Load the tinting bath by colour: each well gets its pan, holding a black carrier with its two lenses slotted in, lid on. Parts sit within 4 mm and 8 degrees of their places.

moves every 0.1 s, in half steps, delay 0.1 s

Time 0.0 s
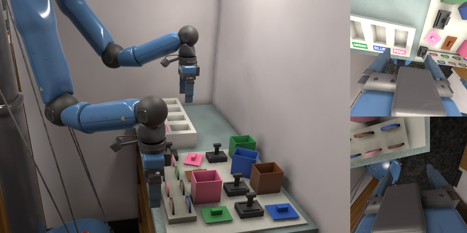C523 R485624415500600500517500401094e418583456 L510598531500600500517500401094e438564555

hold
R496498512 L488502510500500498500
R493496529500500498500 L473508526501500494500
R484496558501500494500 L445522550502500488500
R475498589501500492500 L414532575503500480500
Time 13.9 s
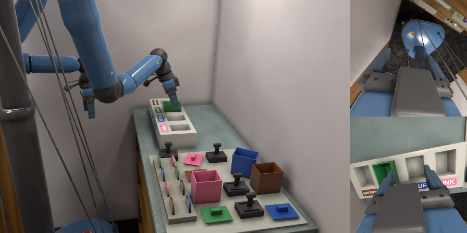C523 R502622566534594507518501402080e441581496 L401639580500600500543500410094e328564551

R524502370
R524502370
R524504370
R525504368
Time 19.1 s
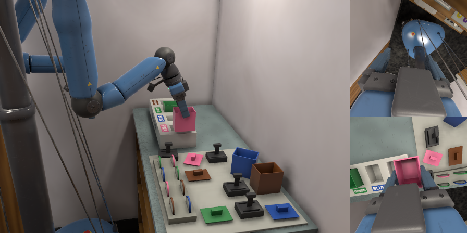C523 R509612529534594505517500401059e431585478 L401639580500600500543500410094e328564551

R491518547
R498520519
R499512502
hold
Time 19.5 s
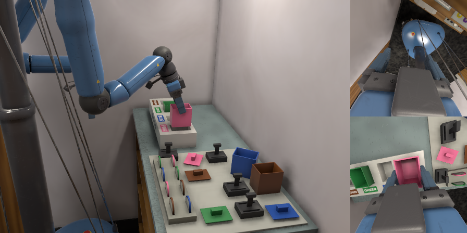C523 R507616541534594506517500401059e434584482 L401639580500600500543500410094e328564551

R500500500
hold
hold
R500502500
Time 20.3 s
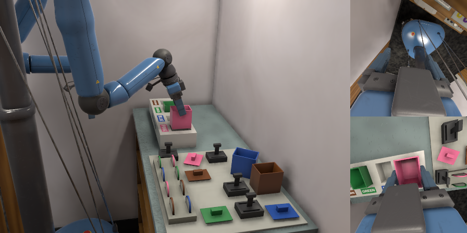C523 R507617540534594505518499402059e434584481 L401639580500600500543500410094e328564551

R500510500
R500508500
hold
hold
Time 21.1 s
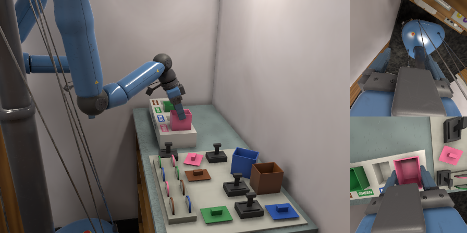C523 R507622540534594505518499402059e433584480 L401639580500600500543500410094e328564551

R498532499
R498526499
R500516500
R500508500500500500517
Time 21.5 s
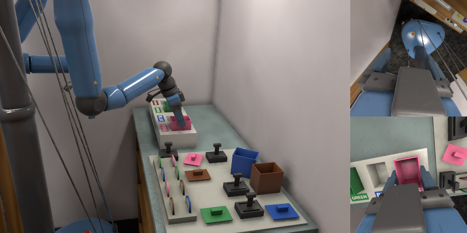C523 R507629540534594505518499402059e432584480 L401639580500600500543500410094e328564551

R500504500
hold
hold
hold
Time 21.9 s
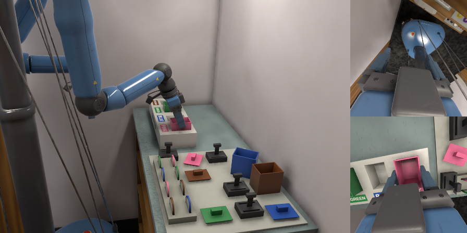C523 R507631540534594506518499402061e432584479 L401639580500600500543500410094e328564551

hold
R500496500
R500478500
R500460500
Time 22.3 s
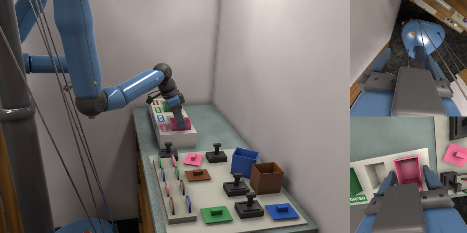C523 R507630540534594505518499402076e432584479 L401639580500600500543500410094e328564551

R498460499
R501468498500500500504
R512482488500504500500
R527494471500508500500
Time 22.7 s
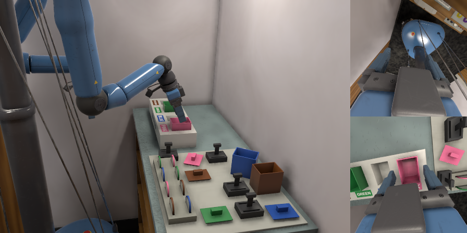C523 R507623540534594506518499402076e433584480 L401639580500600500543500410094e328564551

R550500446500516500500
R571502425500522500500
R581502412500526500500
R583502409500526500500
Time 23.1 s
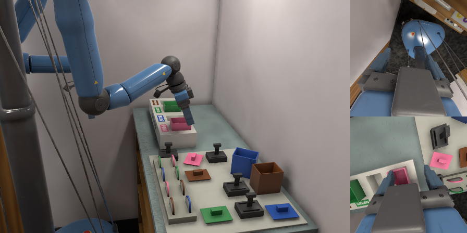C523 R517622529534594502507500400080e435584481 L401639580500600500543500410094e328564551

R586502408500526500500
R586502408498528499500
R586502408498528499500
R586502408501528498500
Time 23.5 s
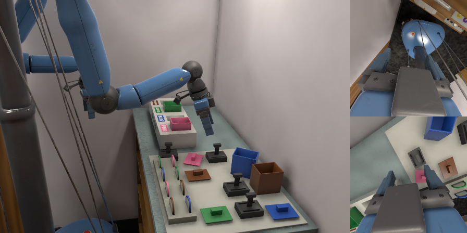C523 R536623509533594495486500401080e444583482 L401639580500600500543500410094e328564551

R587500406501528498500
R583502409498526499500
R572504423498522499500
R554508442498518499500
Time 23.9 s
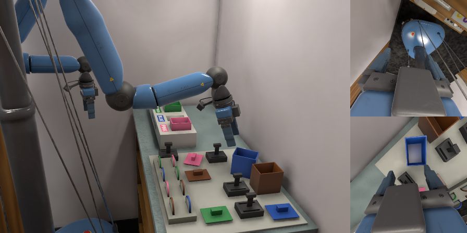C523 R555623489532594489466500406080e458579481 L401639580500600500543500410094e328564551

R532514466498512499500
R510518487
R501512498
hold
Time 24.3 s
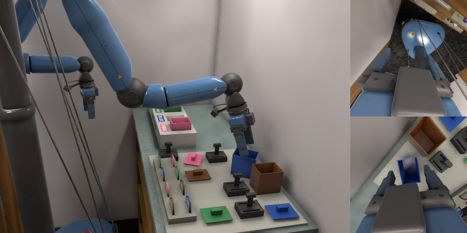C523 R563626480531594485458500409080e465577479 L401639580500600500543500410094e328564551

hold
hold
R500512500503500499500
R500522500
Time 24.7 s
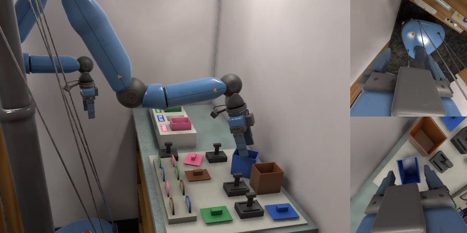C523 R562627480531594485458500409080e465577479 L401639580500600500543500410094e328564551

R500526500
R500526500
R500520500
R500512500500500500460
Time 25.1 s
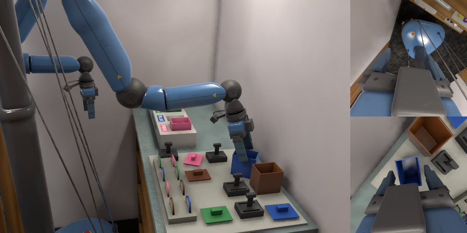C523 R563632480531594486458501409080e465577479 L401639580500600500543500410094e328564551

R500504500500500500460
R500500500500500500460
R500500500500500500460
R500500500500500500460
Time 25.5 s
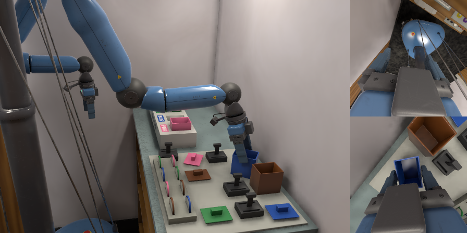C523 R563634480531594486458501409060e465577479 L401639580500600500543500410094e328564551

R500500500500500500490
R500496500500500500490
R500478500500500500490
R496456503500498500500
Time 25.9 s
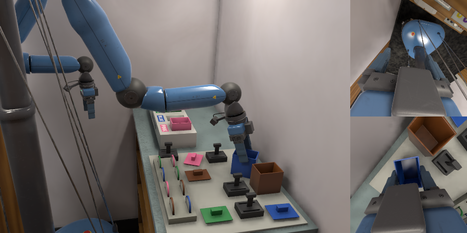C523 R563633480531594486458501409059e465577479 L401639580500600500543500410094e328564551

R489430515500496500500
R478414532500494500500
R460428556500488500500
R443452579500484500500
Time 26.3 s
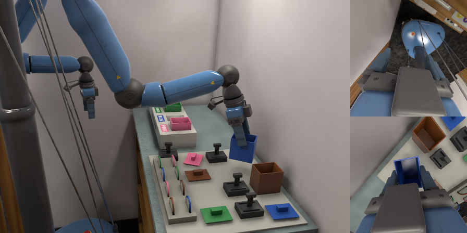C523 R559618485532594488462501408059e463577480 L401639580500600500543500410094e328564551

R434468593500482500500
R431474598499480502500
R430478600499480502500
R430478600500480500500
